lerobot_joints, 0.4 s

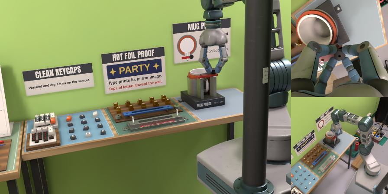R joints 36 -32 4 101 0 75 167, 533 -121 1004, -1 0 -100, -99 -17 1, 25, tips 0 -22 157, 22 0 157, 0 22 156, -22 0 157. Torso joints 535. Camera -628 640 1351, 88 -35 -31, -39 -92 -7
{"j1.pos": 36.1, "j2.pos": -32.0, "j3.pos": 4.3, "j4.pos": 100.9, "j5.pos": -0.2, "j6.pos": 75.1, "j7.pos": 166.6, "grip.pos": 15, "thumb_x.pos": 0.0, "thumb_y.pos": -21.7, "thumb_z.pos": 156.7, "index_x.pos": 21.8, "index_y.pos": 0.0, "index_z.pos": 156.9, "middle_x.pos": 0.0, "middle_y.pos": 22.0, "middle_z.pos": 156.5, "ring_x.pos": -22.0, "ring_y.pos": 0.0, "ring_z.pos": 156.9, "t1.pos": 535.1}

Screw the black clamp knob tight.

{"j1.pos": 36.0, "j2.pos": -32.0, "j3.pos": 4.3, "j4.pos": 100.9, "j5.pos": -0.2, "j6.pos": 75.1, "j7.pos": 167.0, "grip.pos": 27, "thumb_x.pos": 0.0, "thumb_y.pos": -31.3, "thumb_z.pos": 156.6, "index_x.pos": 31.7, "index_y.pos": 0.0, "index_z.pos": 157.0, "middle_x.pos": 0.0, "middle_y.pos": 31.3, "middle_z.pos": 156.6, "ring_x.pos": -31.3, "ring_y.pos": 0.0, "ring_z.pos": 157.0, "t1.pos": 535.1}
